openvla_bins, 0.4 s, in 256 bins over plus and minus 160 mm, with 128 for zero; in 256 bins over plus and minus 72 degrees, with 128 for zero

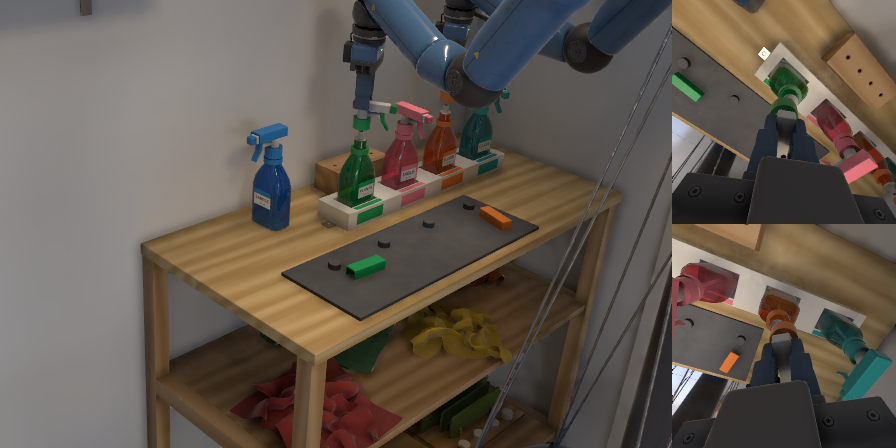R 252 -326 1968, -7 89 45, 22 -42 88, 17. L 54 -242 1766, -7 89 45, 22 -43 88, 17. Base. Camera 828, 7 -89 -45

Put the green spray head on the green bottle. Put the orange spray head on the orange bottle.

126 148 129 128 128 128 24 128 143 143 128 127 128 24 128 128 128
